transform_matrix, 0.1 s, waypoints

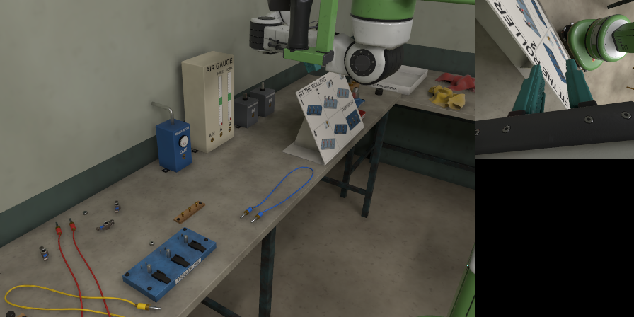R 671 -420 329, -45 -5 -89, -85 35 40, 30. Base. Camera 44 1003 798, 49 -72 -49, -82 -57 0
matrix: -0.290 -0.847 -0.446 0.671 -0.937 0.345 -0.046 -0.420 0.193 0.405 -0.894 0.329; gripper: 0.030
base: 0.000 0.000 0.000

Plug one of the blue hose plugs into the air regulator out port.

matrix: -0.502 -0.753 -0.426 0.649 -0.831 0.556 -0.002 -0.370 0.238 0.353 -0.905 0.336
